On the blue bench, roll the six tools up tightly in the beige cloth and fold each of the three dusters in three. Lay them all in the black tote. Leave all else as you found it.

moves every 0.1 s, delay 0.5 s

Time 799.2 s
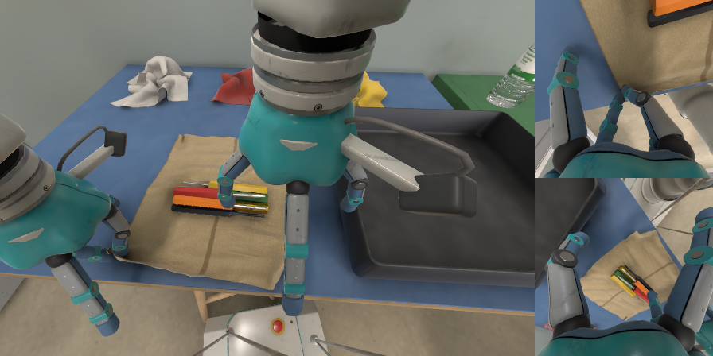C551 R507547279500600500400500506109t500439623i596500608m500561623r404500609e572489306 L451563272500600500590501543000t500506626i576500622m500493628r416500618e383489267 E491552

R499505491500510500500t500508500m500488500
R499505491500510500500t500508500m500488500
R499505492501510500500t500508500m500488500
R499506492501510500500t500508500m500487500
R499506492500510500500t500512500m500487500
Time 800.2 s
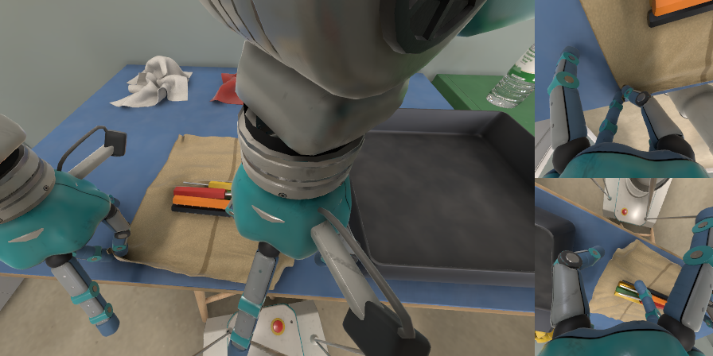C551 R505554269500600500410500544051t500462624i596500608m500527624r404500609e569500302 L451563272500600500590500543000t500506626i576500622m500493628r416500618e383489267 E491552

Rt500502500m500501500
hold
R500499499
Rt500501500
hold
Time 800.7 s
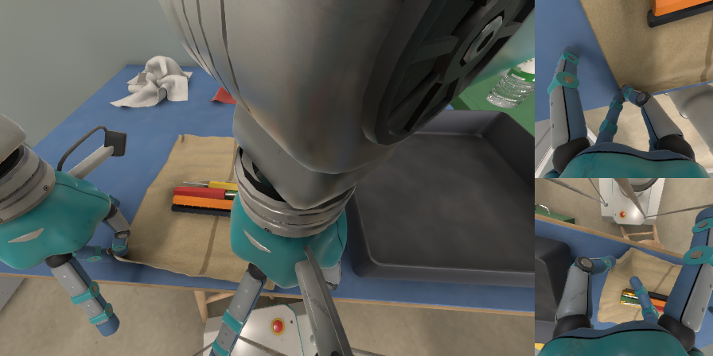C551 R505557267500600500417500556028t500477623i597500608m500518622r404500609e568504300 L451563272500600500590500543000t500506626i576500622m500493628r416500618e383489267 E491552

R499502499
R499506499
R498511499
R497513500
R498513500
R500512499
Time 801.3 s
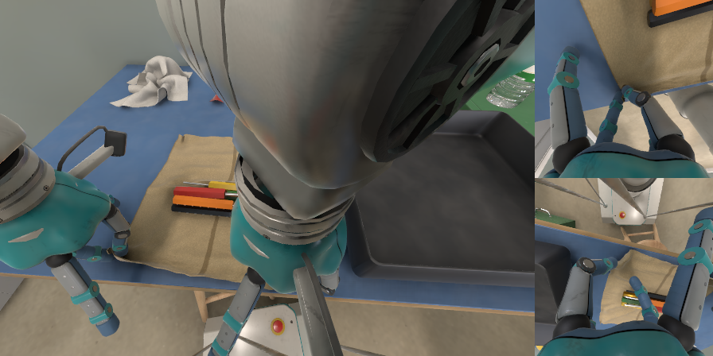C551 R505557266500600500418500557028t500479623i596500609m500521623r405500610e568504299 L451563272500600500590501543000t500506626i576500622m500493628r416500618e383489267 E491552

R500509499
R500506499
hold
R500500500
hold
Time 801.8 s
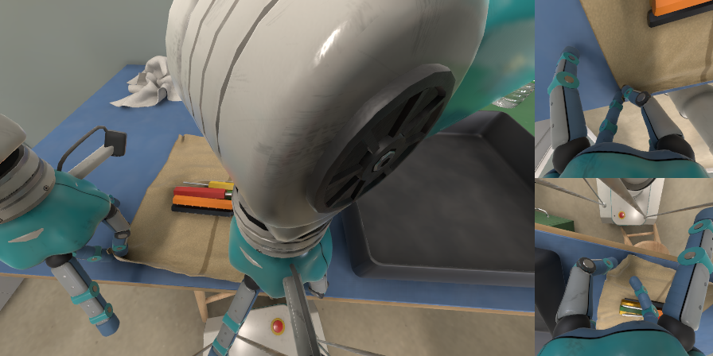C551 R504565266501600500418500557028t500479623i596500609m500521623r405500610e568507297 L451563272500600500590500543000t500506626i576500622m500493628r416500618e383489267 E491552

hold
Rt500504500m500497501
Rt500505500m500496501
Rt500505500
Rt500505500m500495500
Rt500505500m500495500
Rt500505500m500495500
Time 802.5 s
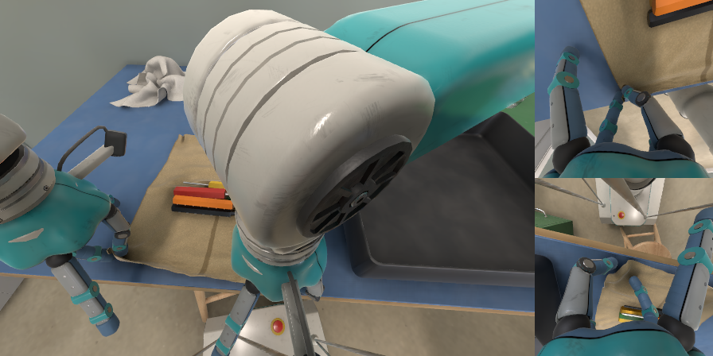C551 R504567266500600500418500557027t500480623i596500609m500520623r405500610e568508297 L451563272500600500590500543000t500506626i576500622m500493628r416500618e383489267 E491552

Rt500505500m500495500
Rt500505500m500495500
Rt500505500m500495500
Rt500505500m500494500
Rt500505500m500500499
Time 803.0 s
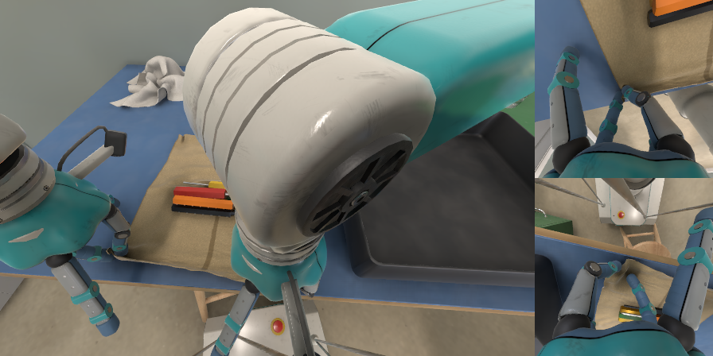C551 R504567267500600500418500557013t500488623i596500609m500514623r405500610e568508297 L451563272500600500590500543000t500506626i576500622m500493628r416500618e383489267 E491552

Rt500505500
Rt500506499
Rt500503498m500494498r499500499
Rt500507495i498500502m500485494r501500501
Rt500511491i495500504m500479488r504500503
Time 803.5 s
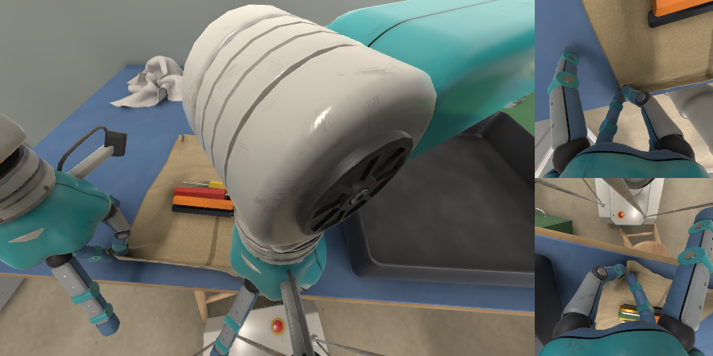C551 R504566267500600500418500557003t500495624i596500609m500510624r405500610e568508297 L451563272500600500590500543000t500506626i576500622m500493628r416500618e383489267 E491552

Rt500513491i495500504m500478487r506500505
Ri495500504r506500505
Ri495500504r505500504
Ri495500504r505500503
Ri494500504
Rr502500501
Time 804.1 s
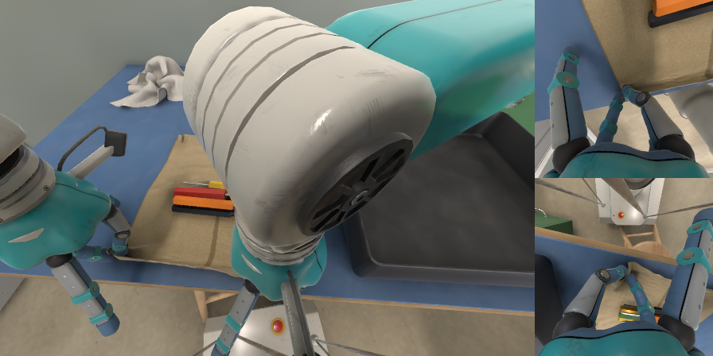C551 R504567267500600500418500557001t500496623i593500611m500510623r408500612e568508297 L451563272500600500590500543000t500506626i576500622m500493628r416500618e383489267 E491552

Rr505500503
Ri497500502r506500503
Ri496500502
Rr504500502
Rr504500502
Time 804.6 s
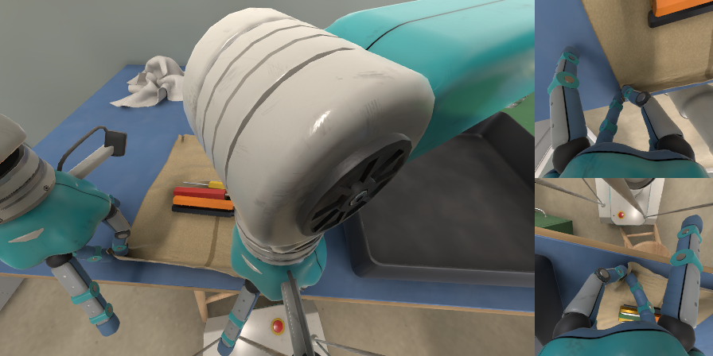C551 R504567267500600500418500557000t500496623i585500618m500510623r415500617e568508297 L451563272500600500590500543000t500506626i576500622m500493628r416500618e383489267 E491552

Ri497500501
Ri497500501r503500501
Ri497500502
Ri497500501
hold
R501498499 L501498500
R501496500 L501497501
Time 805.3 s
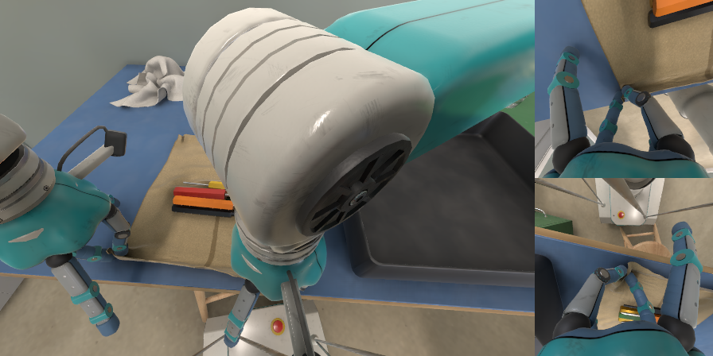C551 R504567267500600500418500557000t500496623i576500622m500510623r425500622e568508297 L451563272500600500590500543000t500506626i576500622m500493628r416500618e383489267 E491552

R501493502 L500496501
R502491503 L500495502
R502490503 L500495502
R501491502 L500495501
R501494501 L500496501
R501495501 L500497501
L500498500
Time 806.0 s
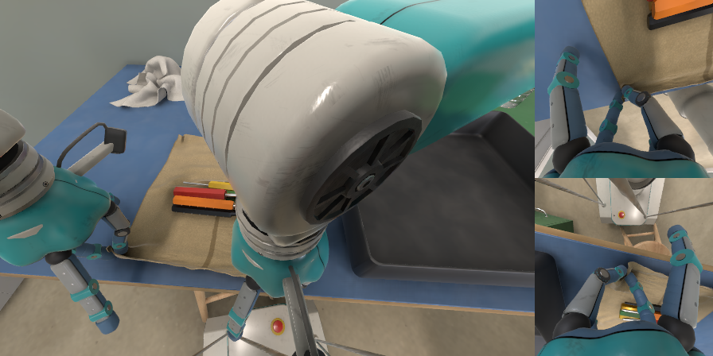C551 R504564267500600500418500557000t500496623i575500622m500510623r425500622e569507298 L452562273500600500590500543000t500506626i576500622m500493628r416500618e383488267 E491552

hold
hold
R500497501 L500498501
R501495504 L500497504
R501493507 L500495507
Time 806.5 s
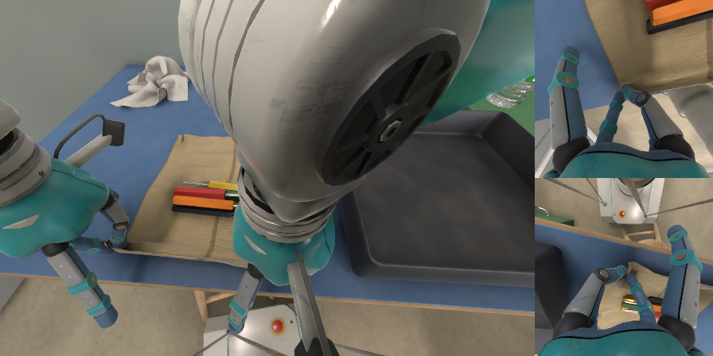C551 R505562268500600500418500557000t500496623i575500622m500510623r425500622e569505299 L452560274500600500590500543000t500506626i576500622m500493628r416500618e383487268 E491552

R501492509 L500494509
R501491509500499500500 L500493509500501500500
R501490508500498500500 L500492508
R501490509500497500500 L500492508500501500500
R501491509500497500500 L500492508
R501492510500497500500 L500492508500501500500
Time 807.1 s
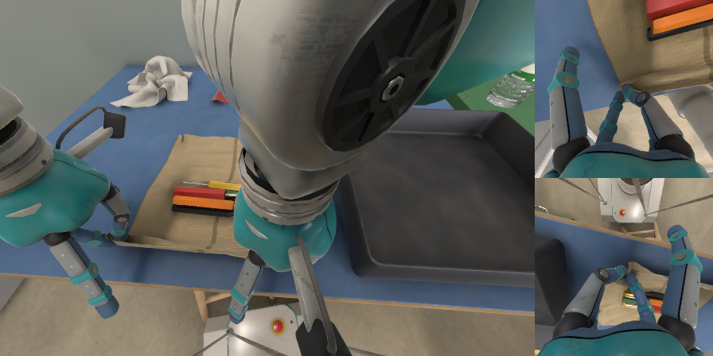C551 R505559271500600500418500557000t500496623i575500622m500510623r425500622e570503300 L452559277500600500590500543000t500506626i576500622m500493628r416500618e383486268 E491552

R501492510500497500500 L500493508
R501493511500498500500 L500494509500501500500
R500495511500498500500 L500495510
R501496512500497500500 L500496510500501500500
R501497512500497500500 L500497510
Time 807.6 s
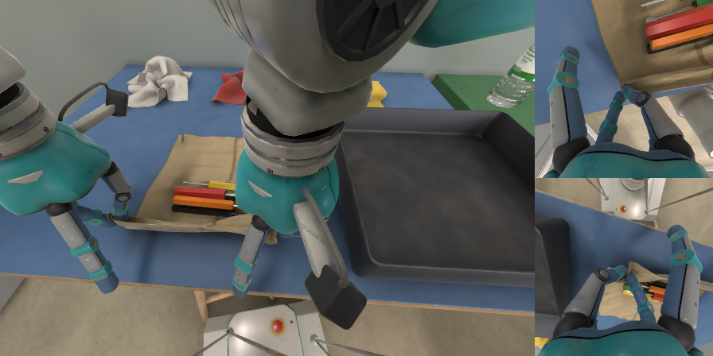C551 R505555277500600500415500553000t500496623i575500622m500510623r425500622e572499302 L452555282500600499591500541000t500506626i576500622m500493628r416500618e383482270 E491552

R501498512500498500500 L501498510500501501500
R501500511500498500500 L501499510500502501500
R501501512500497500500 L500500510501502500500
R501502512501497500500 L500501510
R500503511501497500500 L500502510500501500500
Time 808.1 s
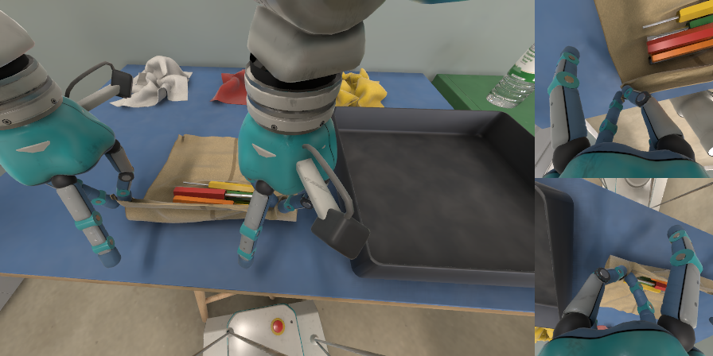C551 R505553284500600500413500548000t500496623i575500622m500510623r425500622e574495304 L452553287500600499592500540000t500506626i576500622m500493628r416500618e384480271 E491552

R501504510500497500500 L500503510
R501506510500496500500 L500504508500501500500
R501507509500496500500 L500505507500502500500
R501507506500496500500 L500506506500502500500
R501507505500497500500 L500506504501502500500
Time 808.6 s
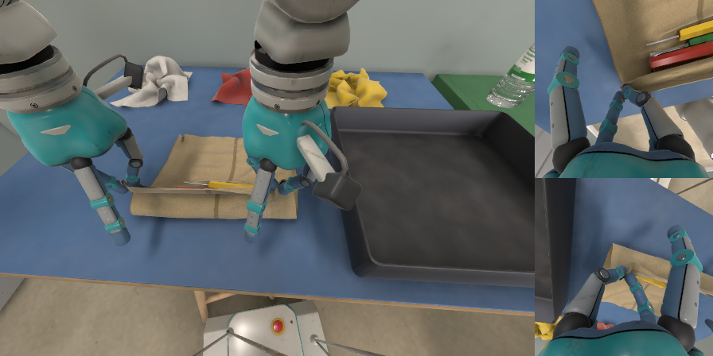C551 R506554291500600500410500544000t500496623i575500622m500510623r425500622e576494304 L452554293500600499593501537000t500506626i576500622m500493628r416500618e386480273 E491552

R501506503500497500500 L500505503
R500504501500497500500 L500503501500501500500
R500501500 L500501500
hold
R501499499
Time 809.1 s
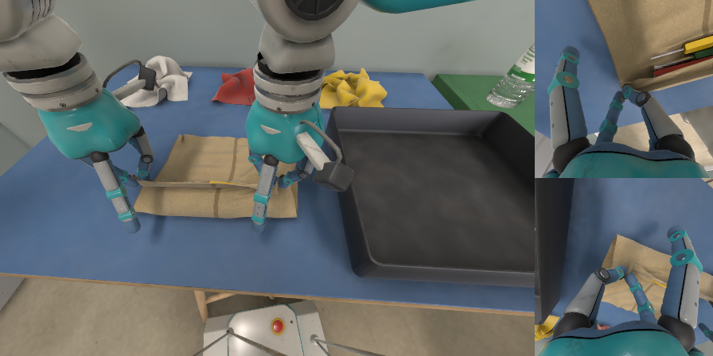C551 R506558295500600500407500537000t500496623i575500622m500510623r425500622e577494304 L452557297500600500594500534000t500506626i576500622m500493628r416500618e388482274 E491552

hold
hold
R501499500500502500500 L500500499500498500500
R501500501500504500500e499498501 L500501500500495500500
R501501501500505500500 L500501501500493500500
R501501502500505499500 L500501501500492501500
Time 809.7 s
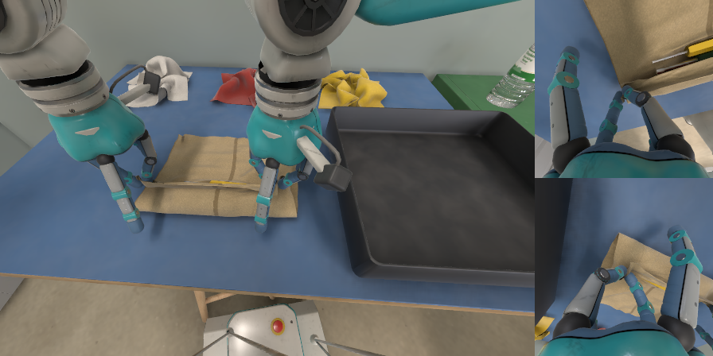C551 R506560296500600500406500535000t500496623i575500622m500510623r425500622e577495304 L452559298500600499594500533000t500506626i576500622m500493628r416500618e388483274 E491552

R501501502500505499500 L500500500500493501500
R501500500501503500500 L500500500501495500500
R500499500501502500500 L500499500501497500500
L500499500500499500500
R501499500500500500500
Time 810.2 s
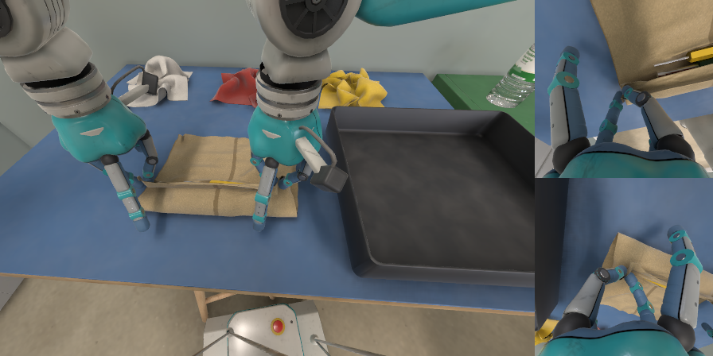C551 R506560297500600500409500541000t500496623i575500622m500510623r425500622e577494304 L452560298500600499591501542000t500506626i576500622m500493628r416500618e389484274 E491552

R501499499
Ri501500500 Lm500529482r499500499
Rt500507494i506500498m500486491r494500497 Lt500487491i505500497m500520487r496500497
Rt500495498i514500492m500498497r486500492 Lt500501496i512500493m500503494r491500493
Rt500487500i515500491m500507500r483500490 Lt500511498i515500491m500490496
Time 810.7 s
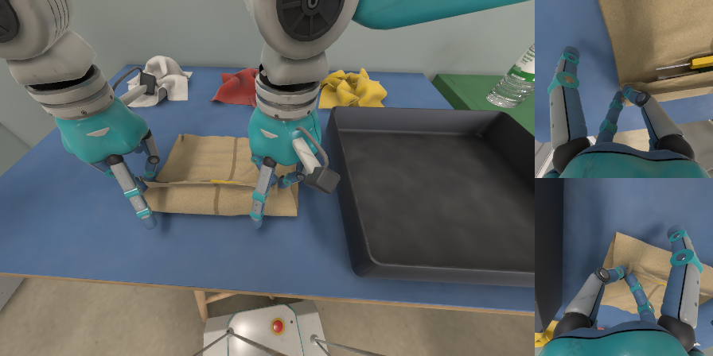C551 R507561297500600500410500544000t500496623i575500622m500510623r425500622e577495304 L452560299500600499588500547000t500506626i576500622m500493628r416500618e389484273 E491552

Rt500486501m500509501r485500490 Lt500513498i514500491m500488496
Ri510500493r490500492 L500498499t500512499i511500492m500487497
Rt500496500m500504501 Lt500505500m500493500r496500497
Rr497500498 Lt500501501r496500497
Ri502500498 Lm500500501
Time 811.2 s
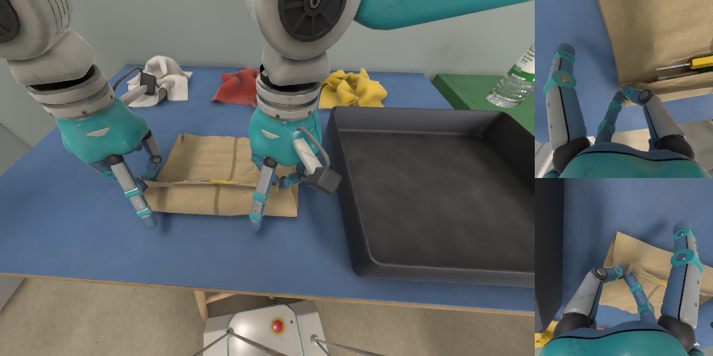C551 R507561297500600500410500544010t500489622i588500615m500512622r411500614e577495304 L452560299500600499588501547006t500511623i588500615m500491624r412500615e389484273 E491552

Lt500499500r497500497
Lr497500497
Lr497500497
hold
Lr497500497
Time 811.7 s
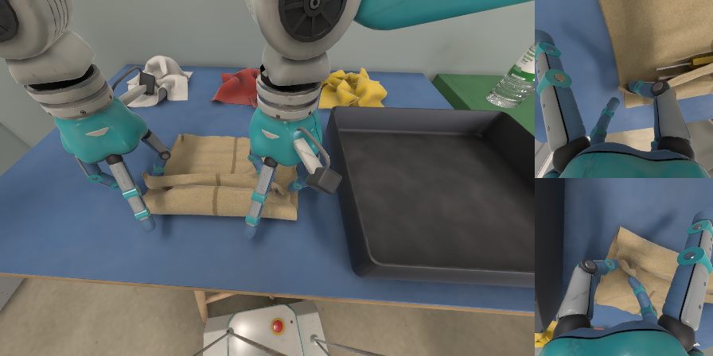C551 R507561297500600500410500544023t500482623i596500609m500518623r403500608e577495304 L452560299500600499588501547023t500518623i596500609m500482623r408500612e389484273 E491552

hold
R500499500
R500500502 L500500502
R501500505 L499500505
R502499509 L498500509
R502498512 L498498511
R503494512 L497494511
R504490510 L496490508
R504487506 L495488504
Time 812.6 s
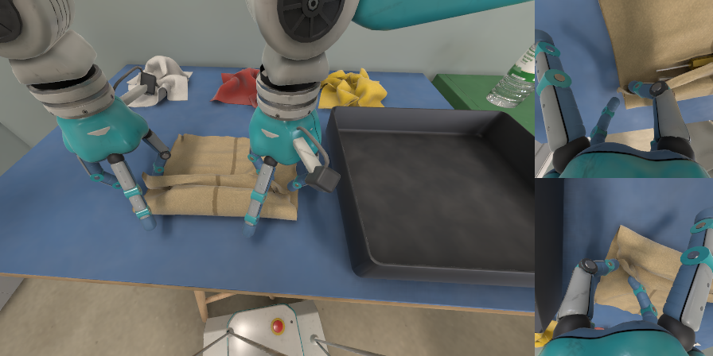C551 R507561298500600500410500544023t500482623i596500609m500518623r404500608e577495304 L452560300500600499588501547022t500518623i596500609m500482623r409500613e389484274 E491552

R504486501 L495487501
R504485498 L495486499
R504485498 L495486498
R503486497 L495487498e495489499
R503487497 L496488498
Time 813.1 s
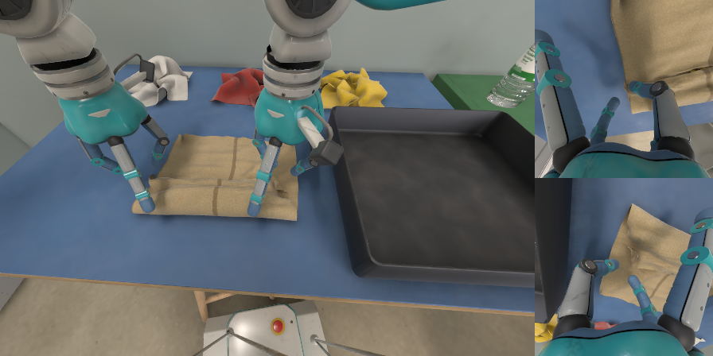C551 R506558306500600500410500543023t500482623i596500609m500518623r404500608e576493308 L448558307500600499588501548022t500518623i596500609m500482623r409500613e387483275 E491552

R503490498 L497490498
R502493499 L498493498
R501495499 L499496499
hold
R500499499
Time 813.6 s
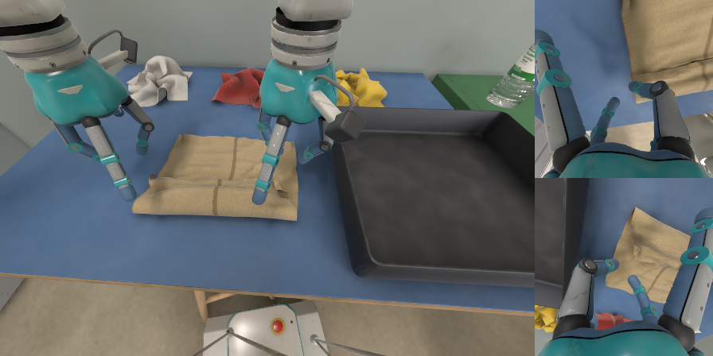C551 R510551303500600500410500544023t500482623i596500609m500518623r404500608e581488306 L448550304500600500588500547022t500518623i596500609m500482623r409500613e386477273 E491552

hold
R500499499500499500500t500498500m500502500 Lt500502500m500498500
R500499502500497500500 L501499503500503500500
R500499506500494500500 L502500507500507500500
R500500510500490500500 L503500512500511500500
R500500513500487500500 L504500515500514500500
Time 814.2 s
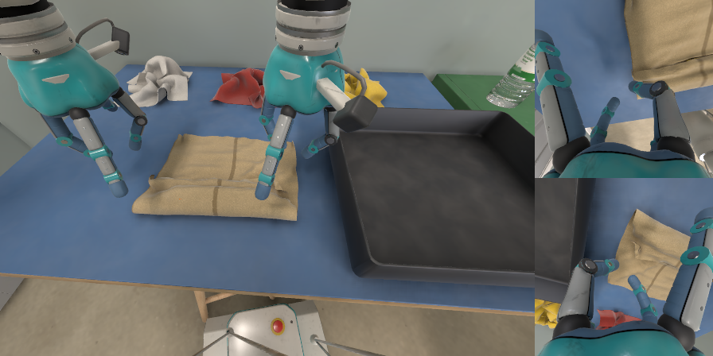C551 R511549303500600500410500544023t500482623i596500609m500518623r404500608e582487306 L447549304500600500588500547022t500518623i596500609m500482623r409500613e385476273 E491552

R500500514500485500500 L504500517500516500500
R500500514500485500500 L505500517500516500500
R500500513500486500500 L505500517501515500500
R500501513500486501500 L505500516501515500500
R500502514500485501500 L504501517500516500500
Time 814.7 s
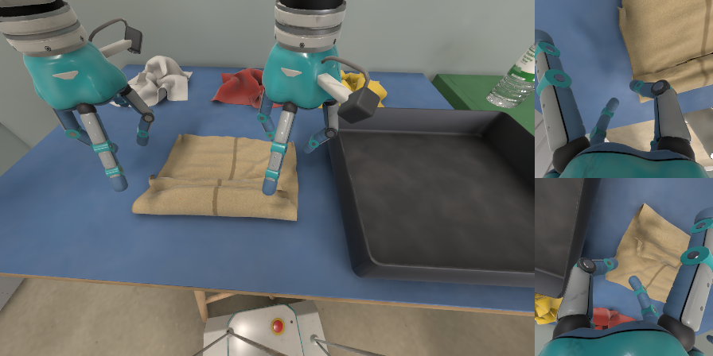C551 R511549307500600500405500531026t500480623i596500609m500519623r404500608e582486307 L448549309500600499595501532026t500520623i596500609m500480623r409500613e388476275 E491552

R500504515500485500500 L505503518500516500500
R500507515500486500500 L507506519501515500500
R500509516500486500500 L507508519500515500500
R500509514500487500500 L507509518500514500500
R500507513501488500500 L506508516501512500500
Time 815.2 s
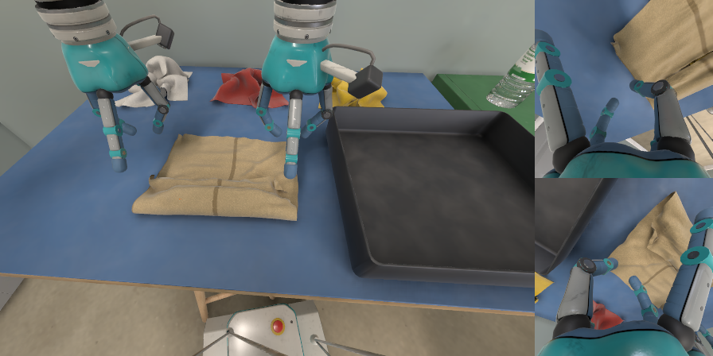C551 R508551318500600500400500502026t500480623i596500609m500520623r404500608e579485311 L448551321500600499600500504026t500520623i596500609m500480623r409500613e392477280 E491552

R500505510501491500500 L505506512501510500500
R500504506500494500500 L504503508500507500500
R500502502500497500500 L502501504500503500500
R500499500
hold
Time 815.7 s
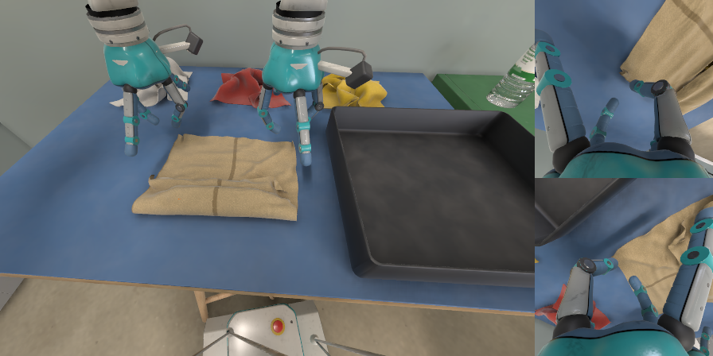C551 R508556327500600500403500476026t500480623i596500609m500520623r404500608e576486311 L451556331500600499597500477026t500520623i596500609m500480623r409500613e402480284 E491552

R500498499
hold
R501502499 L501501497
R502506498 L501505496
R503510498 L502509494
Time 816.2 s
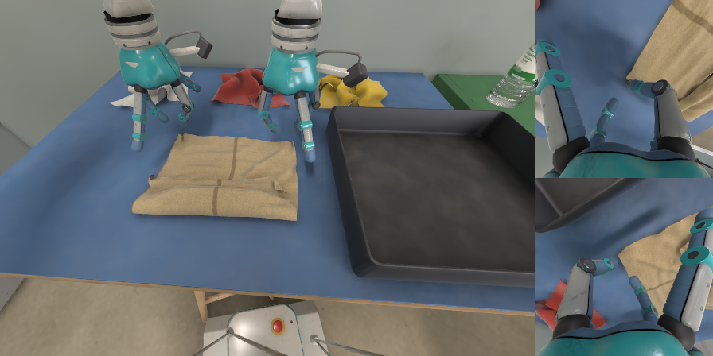C551 R508558329501600500404501470026t500480623i596500609m500520623r404500608e575486311 L452557334500600499596500471026t500520623i596500609m500480623r409500613e404481285 E491552

R504513498 L503511493
R503514498 L503512495
R501512499 L502511497
R500509500e498502499 L500509498
R500506499 L500506499
R500502499
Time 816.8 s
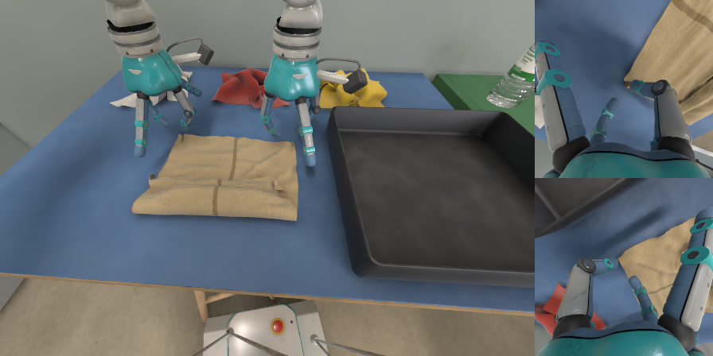C551 R512562326501600500404501472026t500480623i596500609m500520623r404500608e578488306 L456561330500600499595500470026t500520623i596500609m500480623r409500613e407483284 E491552

hold
hold
Rt500504500m500496500 Lt500496500m500505500r495500495
hold
Rt500504500
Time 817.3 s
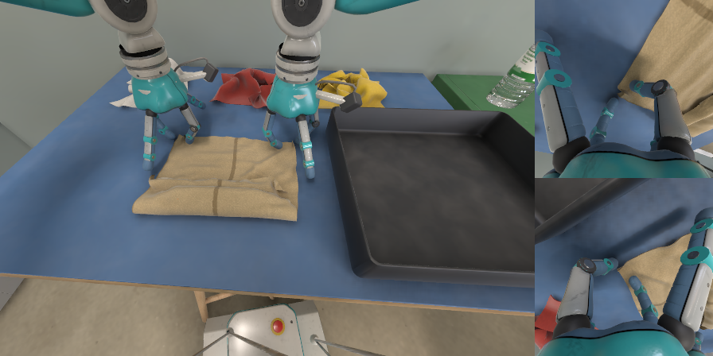C551 R510567328500600500404501470026t500480623i596500609m500519623r404500608e575490309 L454566331500600500596500471025t500519623i596500609m500480623r409500613e406486284 E491552

Rt500504500m500496500 Lt500496500m500505500
Rt500504500 Lm500505500
R501500500500500500500t500504500m500496500 Lt500496500m500505500
Rt500504500m500495500 Lt500501500m500505500
Rt500504500m500495500 Lm500505500
Rt500504500m500500499 Lm500505500
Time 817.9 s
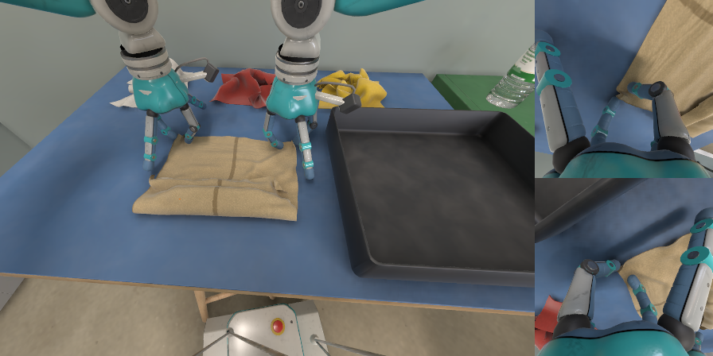C551 R512567326500600500404500472018t500485623i596500609m500516623r404500608e577490306 L457565330500600500595500470016t500515623i596500609m500485623r408500612e408485283 E491552

Rt500504500m500500499 Lm500505500
Rt500504500 Lm500506500
Rt500504500 L499501499m500506502
Rt500504500m500499500 Lm500506501
Rt500504500m500500501 Lt500497499m500506498
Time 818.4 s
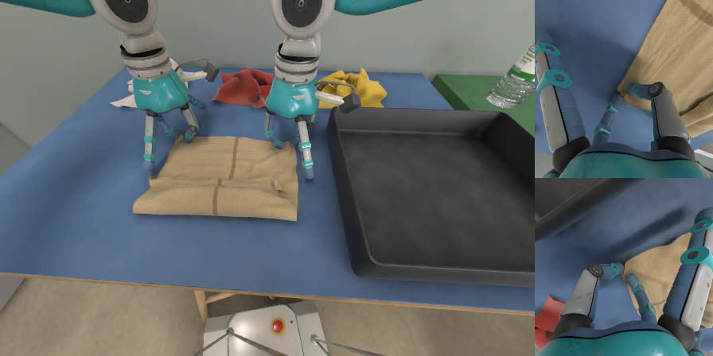C551 R512566326500600500404500472010t500491623i596500609m500514624r404500608e578490306 L457565330500600500595500470010t500515623i596500609m500492623r408500612e408485283 E491552

Rt500504500m500501500 Lt500492496i498500501m500510491r498500498
Rt500505500 Lt500487494i495500504m500516486r501500501
Rt500504497i499500501m500493497r501500501 Lt500487493i495500504m500517486r503500503
Rt500508494i496500504m500485493r503500503 Li495500504m500517487r504500503
Rt500511491i495500504m500479489r506500505 Lt500489494i495500504r504500503
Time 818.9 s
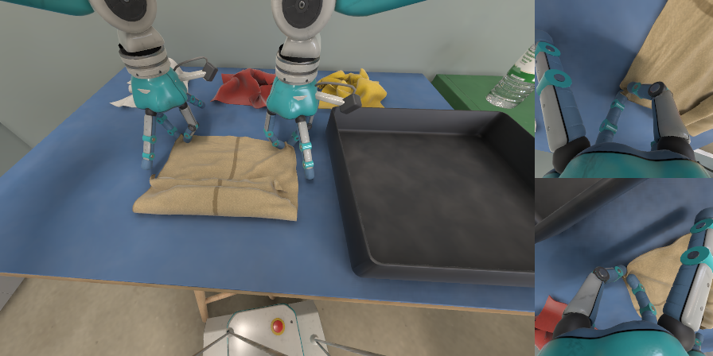C551 R513567326500600500404500472004t500497623i596500609m500514623r404500608e578490306 L456565330500600500595500470001t500515623i596500609m500501624r408500612e408485283 E491552

Ri495500504r506500505 Li495500504r504500503
Ri495500504r506500505 Li494500504
Ri495500504m500482490r505500504 Li494500504
Ri494500504r505500504
Ri494500504 Li496500502
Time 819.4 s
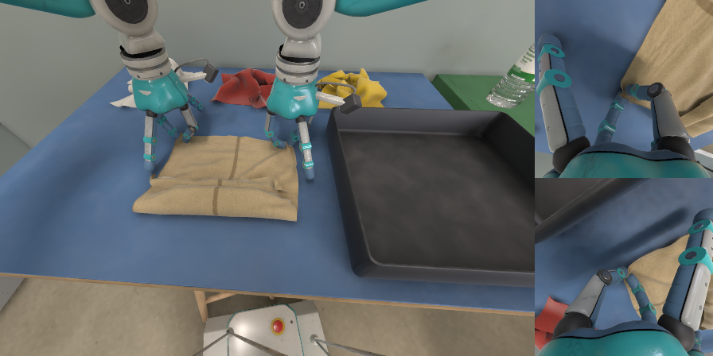C551 R513567326500600500404500472000t500499622i593500611m500513622r406500611e578490306 L456565330500600500595500470000t500512621i590500614m500500622r412500615e408485283 E491552

Ri495500503
Ri495500503 Li497500501
Rr501500501 Li497500502
Ri496500502 Li496500502
hold
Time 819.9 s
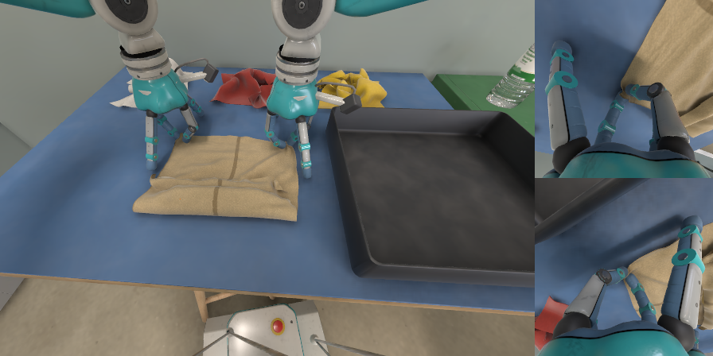C551 R513567326500600500404500472000t500499622i584500618m500512622r414500617e578490306 L456565330500600500595500470000t500512621i581500619m500500622r415500618e408485283 E491552

Ri498500501 Li499500500
Ri497500501 Li499500500
Li499500500
hold
Ri498500501
hold
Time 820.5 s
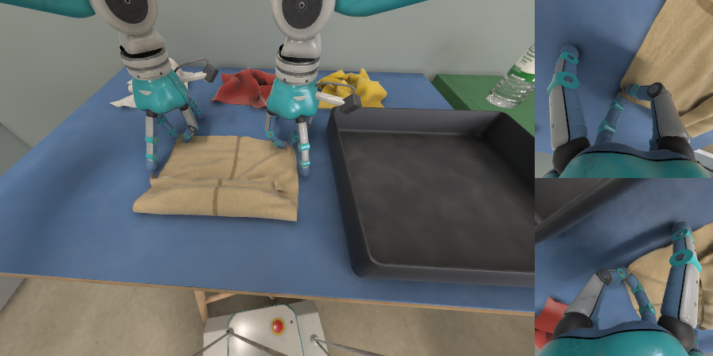C551 R513567326500600500404500472000t500499622i577500621m500512622r416500618e578490306 L456565330500600500595500470000t500512621i576500621m500500622r415500618e408485283 E491552

R500498499 L500499499
R500496498 L500497498
R500493498 L500494497
R500491497 L499491497
R500490497 L499490497
R500490497 L500491497
R500492497 L500492497
R500494497 L500494498
R500495498 L500496498
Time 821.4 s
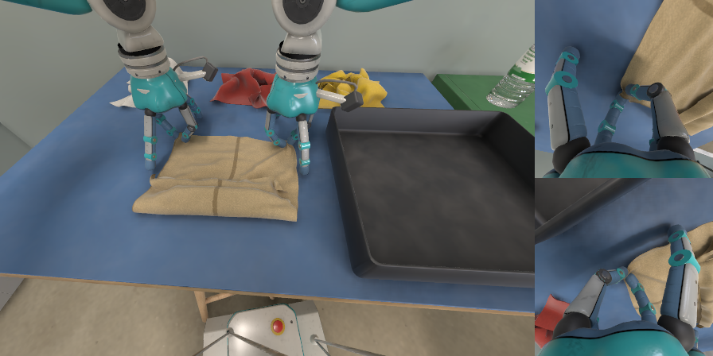C551 R510565327500600500404500470000t500499622i575500622m500512622r416500618e575490309 L453564330500600500596500471000t500512621i576500622m500500622r415500618e405485284 E491552

hold
L500498499
hold
hold
hold
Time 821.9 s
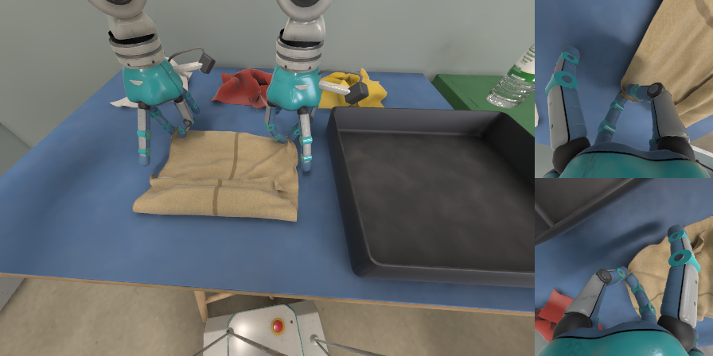C551 R510562326500600500404500470000t500499622i575500622m500512622r416500618e576488310 L453561330500600499596500471000t500512621i576500622m500500622r415500618e403483284 E491552

hold
R500496497 L500496498
R500493495500502500500 L500492496500498500500
R500489494500504500500 L499488495500496500500
R501486493500504500500 L499486494500496500500
R501485492500504500500 L499485492500496500500
R500486491500504500500 L500486491500496500500
R500487490 L500486491500497500500
R500487490500502500500 L499487490500498500500
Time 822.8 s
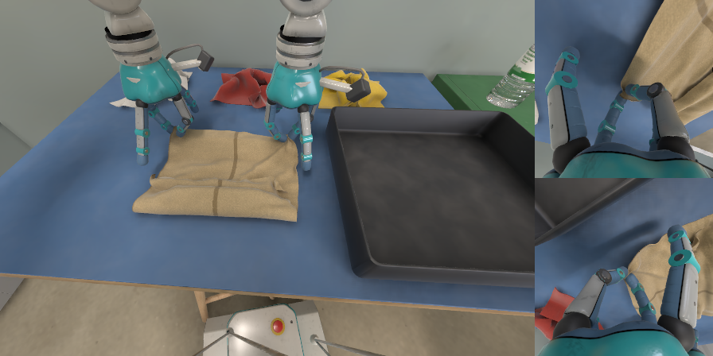C551 R509560325500600500404500473000t500499622i575500622m500512622r416500618e577487310 L453559328500600499597500474000t500512621i576500622m500500622r415500618e402481284 E491552

R500487489500503500500 L499488488500498500500
R500488488 L499488488500497500500
R500489488500502500500 L499488488500497500500
R500490488500503500500 L499489487500498500500
R500491487500503499500 L499491486499498500500
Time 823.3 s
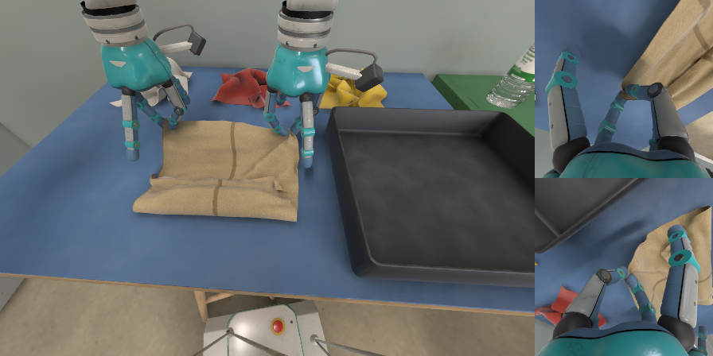C551 R512553318500600500402500480000t500499622i575500622m500512622r416500618e582483307 L456551323500600500598500478000t500512621i576500622m500500622r415500618e400477282 E491552

R500491486500502499500 L499492486499497500500
R500492485500502500500 L499493485500497500500
R501494485500502500500 L499493485500498500500
R500495485500503500500 L499495485500498500500
R500496485500503500500 L499496484500497500500
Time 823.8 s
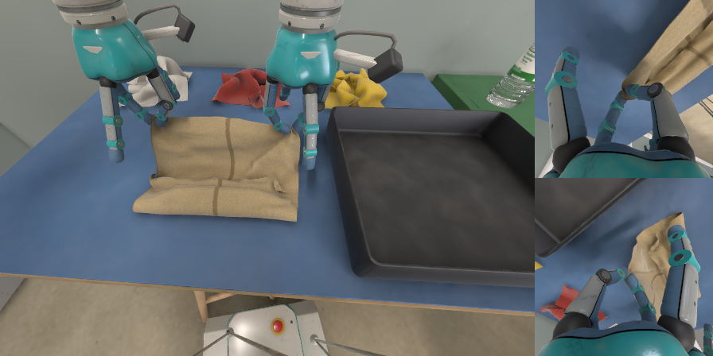C551 R509548315500600500401500484000t500499622i575500622m500512622r416500618e580482311 L452547318500600500599500484000t500512621i576500622m500500622r415500618e393474281 E491552

R500497484500502500500 L499497484500497500500
R500498484500502500500 L499498484500498500500
R500499484500503500500 L499499484500498500500
R500500484500503500500 L499500484500497500500
R500502484500502500500 L499501484500497500500
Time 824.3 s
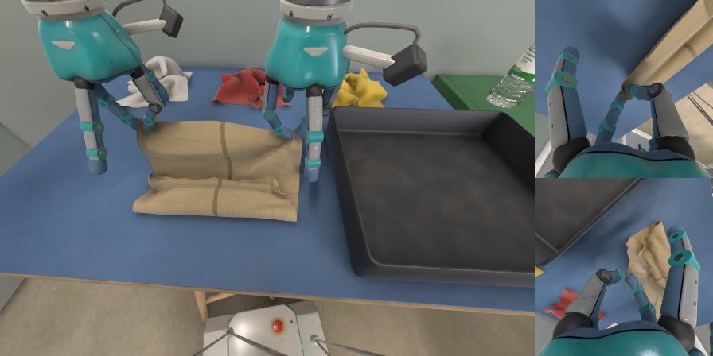C551 R512544304500600500400500490000t500499622i575500622m500512622r416500618e583481308 L455543308500600499599500487000t500512621i576500622m500500622r415500618e391472278 E491552

R500503485500502500500 L499502485500497500500
R500503486500503500500 L499503486
R500503488 L499503488500498501500
R501502491500501499500 L499502491500498501500
R501501493500501499500 L499501493
